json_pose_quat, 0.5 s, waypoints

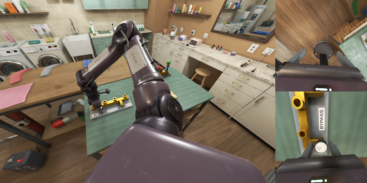R 471 -360 64, 0 0 -100, -72 70 0, 54. L 470 100 334, 0 0 -100, 0 -100 0, 110. Base. Head -70 44. Camera 83 -79 614, 24 -68 -69, -94 -34 0
{"right": {"position": [0.471, -0.360, 0.064], "rotation": [0.001, 0.390, -0.921, 0.001], "gripper": 0.054}, "left": {"position": [0.470, 0.100, 0.334], "rotation": [0.001, -1.000, 0.000, 0.001], "gripper": 0.110}, "base": [0.000, 0.000, 0.000], "head": [-1.228, 0.761]}

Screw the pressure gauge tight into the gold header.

{"right": {"position": [0.471, -0.361, 0.064], "rotation": [0.001, 0.793, -0.610, -0.002]}, "left": {"rotation": [0.000, -1.000, 0.000, 0.001]}}
